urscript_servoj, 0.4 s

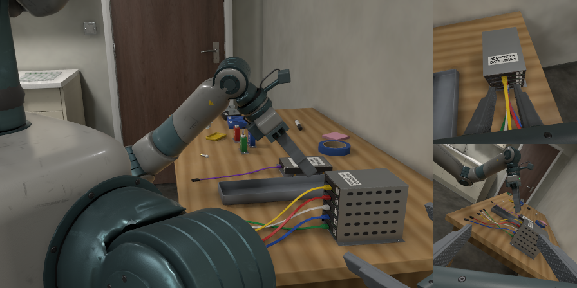R joints -10 44 45 140 -70 69 -44, 411 -306 201, 57 79 -20, 80 -49 35, 128. L joints 66 13 -42 105 -126 98 19, 678 -39 163, 43 -46 -78, -73 -69 0, 35. Torso joints 578. Camera -130 -436 496, 74 60 -30, 62 -78 -2
servoj([-0.1763, 0.7623, 0.7807, 2.4500, -1.2157, 1.2063, -0.7683]) # right
rq_move(0) # right
servoj([1.1479, 0.2211, -0.7417, 1.8265, -2.1961, 1.7078, 0.3384]) # left
rq_move(186) # left
set_torso([0.578])

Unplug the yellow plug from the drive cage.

servoj([1.1061, 0.1907, -0.7904, 1.7442, -2.2656, 1.6067, 0.2927]) # left
rq_move(185) # left
